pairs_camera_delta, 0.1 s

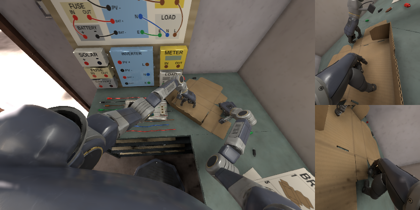R 482 45 777, 32 34 89, -25 -87 42, 9, tips 17 30 106, 18 64 108, 6 44 74, -10 40 66, -21 39 60. L 224 4 785, -1 61 79, -98 -16 10, 49, tips 15 -5 125, 16 -93 126, 7 -44 73, -10 -41 64, -21 -40 58. Base. Head 20 55. Camera 666, 0 -57 -82

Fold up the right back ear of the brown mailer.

R: position x=-5 y=-3 z=+3 rotation rx=+0.0 ry=-0.2 rz=-0.3 grip=+1 thumb thumb_x=+1 thumb_y=-1 thumb_z=+1 middle middle_x=+0 middle_y=+0 middle_z=+0 ring ring_x=+0 ring_y=+0 ring_z=+0 little little_x=+0 little_y=+0 little_z=+0 | L: position x=-5 y=+10 z=+12 rotation rx=-0.8 ry=+0.0 rz=+0.0 grip=+6 thumb thumb_x=+1 thumb_y=+5 thumb_z=-1 index index_x=+0 index_y=-2 index_z=+0 middle middle_x=+0 middle_y=+0 middle_z=+0 ring ring_x=+0 ring_y=+0 ring_z=+0 little little_x=+0 little_y=+0 little_z=-1 | base forward=+0 left=+0 turn_left=+0.0
